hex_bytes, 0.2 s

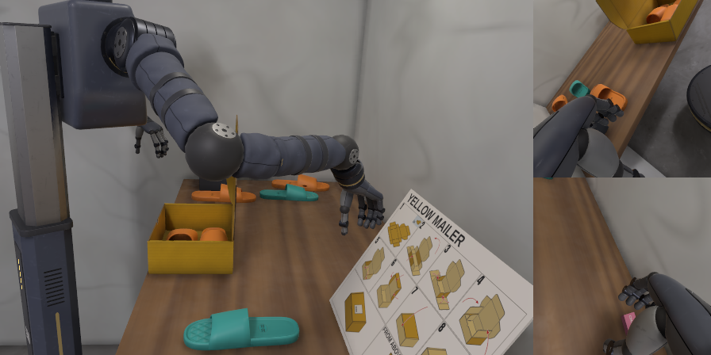R 224 393 986, 0 100 0, 70 0 71, 60, tips 15 10 124, 21 84 125, 4 85 125, -12 85 122, -27 87 109. L -414 377 1582, 0 100 0, -89 0 47, 88, tips 16 5 125, 21 -98 125, 4 -98 125, -12 -98 122, -27 -97 106. Base. Camera 529, 1 28 96, 100 -4 0

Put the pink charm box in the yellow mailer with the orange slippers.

73B88182F8048099D2605800800800800800800800800800800800800800800800800800800800800800158800800800800800800800800800800800800800800800800800800
